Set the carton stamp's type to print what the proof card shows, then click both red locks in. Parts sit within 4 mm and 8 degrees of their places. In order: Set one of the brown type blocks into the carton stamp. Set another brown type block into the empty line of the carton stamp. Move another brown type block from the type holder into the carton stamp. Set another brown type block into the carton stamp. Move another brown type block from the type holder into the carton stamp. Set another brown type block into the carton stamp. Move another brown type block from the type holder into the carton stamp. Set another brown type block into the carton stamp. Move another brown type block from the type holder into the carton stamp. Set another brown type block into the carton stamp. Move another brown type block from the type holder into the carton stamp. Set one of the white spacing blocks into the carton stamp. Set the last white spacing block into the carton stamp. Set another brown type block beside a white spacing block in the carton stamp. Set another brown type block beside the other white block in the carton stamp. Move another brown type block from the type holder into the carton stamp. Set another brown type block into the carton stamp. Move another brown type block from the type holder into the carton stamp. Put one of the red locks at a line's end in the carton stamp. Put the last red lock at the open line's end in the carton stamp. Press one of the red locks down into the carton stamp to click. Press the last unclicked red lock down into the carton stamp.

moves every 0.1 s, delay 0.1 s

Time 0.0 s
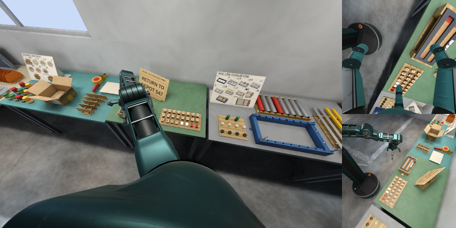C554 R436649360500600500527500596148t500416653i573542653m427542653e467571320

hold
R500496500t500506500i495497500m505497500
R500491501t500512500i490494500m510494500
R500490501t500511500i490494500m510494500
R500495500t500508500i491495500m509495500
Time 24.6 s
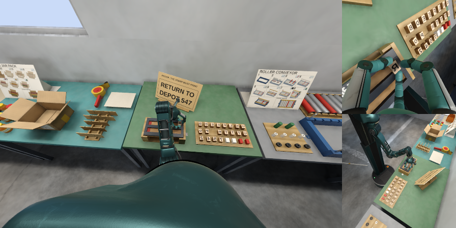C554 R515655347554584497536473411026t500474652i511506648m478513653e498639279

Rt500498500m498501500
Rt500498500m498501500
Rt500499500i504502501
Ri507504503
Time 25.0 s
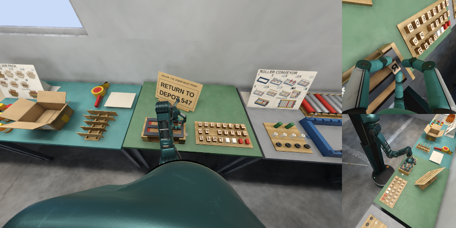C554 R515655347554584497537473411031t500472652i514508648m476514652e498639279

R500499500i508505503
R500495500i507504503
R500487500
R509484501t500499501i503502501
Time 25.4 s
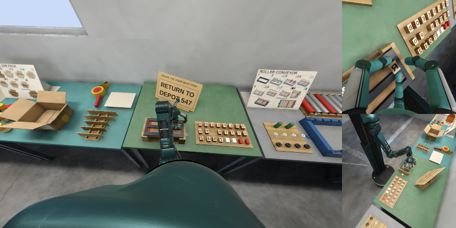C554 R515655347554584497537473411038t500472652i522513651m475514652e498639280

R524485505
R538492507
R546500509500501500500
R548509510
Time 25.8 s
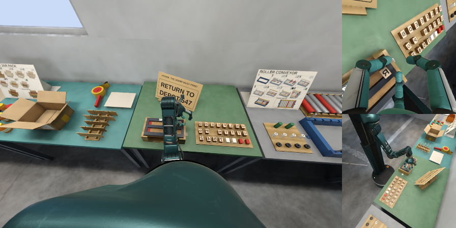C554 R524649349554584497537473411041t500471653i524514652m475514652e502637284

R547515509
R546519509
R545521509
R543521508
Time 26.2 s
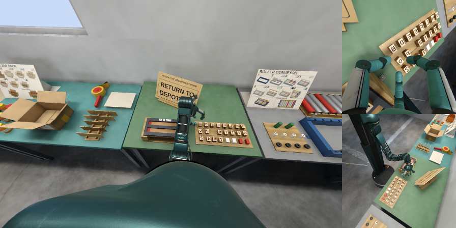C554 R544655353554584496536473411041t500471653i525514652m475514652e510636285

R542520508
R533518507
R520517504
R509512502
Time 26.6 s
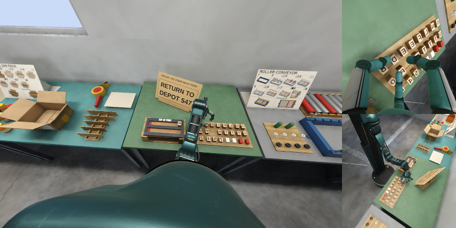C554 R561663356554584496535473411041t500471653i525514652m475514652e517635285

hold
R500501500
hold
hold
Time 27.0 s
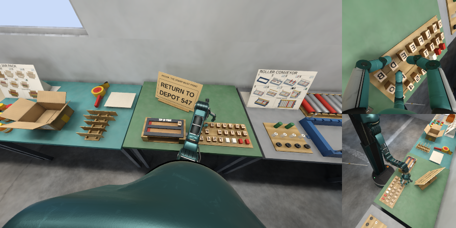C554 R564666357554584496536473411041t500471653i525514652m475514652e518635285

R500504499
R501508499500499500500
R501511499
R501510500
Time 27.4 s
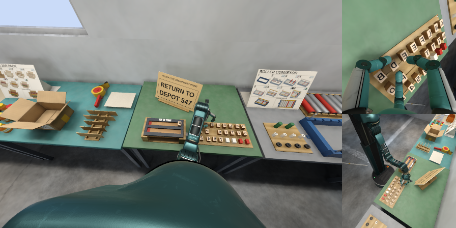C554 R564668357554584497536473411041t500471653i525514652m475514652e518636284

R501508500
R500505500
hold
hold
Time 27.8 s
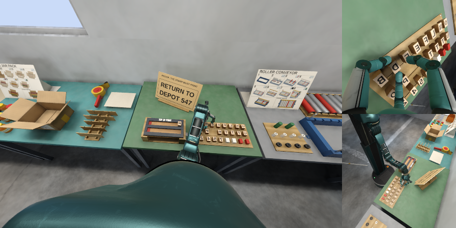C554 R564672357554584497537473411041t500471653i525514652m475514652e518636283

R500500500
hold
Rt500504500i498499500m502499500
Rt500506500i496498500m504498500
Rt500506499
Rt500504500i496498500m504498500
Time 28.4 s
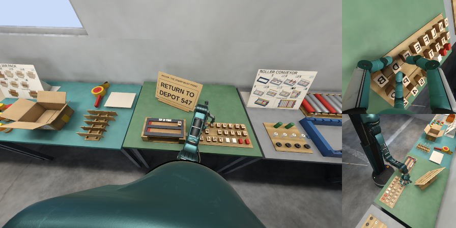C554 R564672357554584497537473411036t500474653i523513652m476514652e518636283

Rt500503499i498499499m503498499
Rt500506497i494497497m508496496
Rt500509496i491495496m512493495
Rm511494495
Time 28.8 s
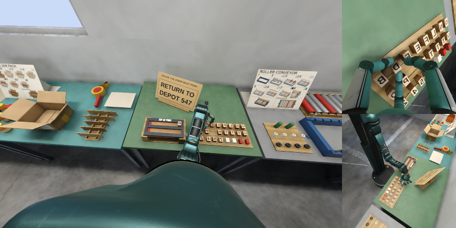C554 R564672357554584497537473411029t500477652i517510650m478513652e518636283

hold
Ri499499499
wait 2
R500498500
R500492500
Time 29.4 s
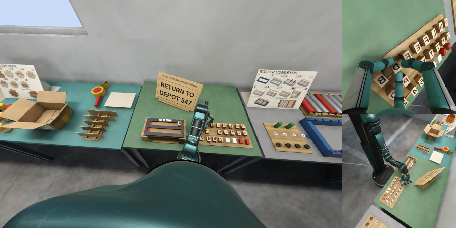C554 R564672357554584497537473411024t500477652i512507648m478513652e518636283

R499484499
R491476496
R481471492
R469473487
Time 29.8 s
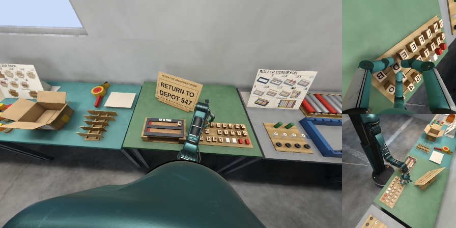C554 R563666356554584497537473411025t500477652i512507648m478513652e517636283

R461477483
R457479481
R456479481499501500500
R456481481
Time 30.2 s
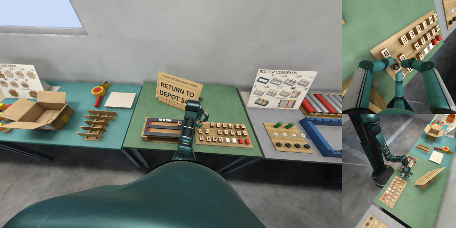C554 R548655350554584498537474411025t500477652i512507648m478513652e511638281

R455484481
R454488480
R453493480
R455497481
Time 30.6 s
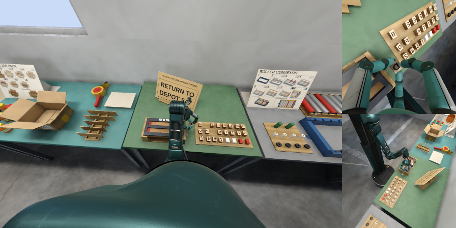C554 R529648341554584497536473411025t500477652i512507648m478513652e503640279

R460501483
R475509489
R490514496
R499511499
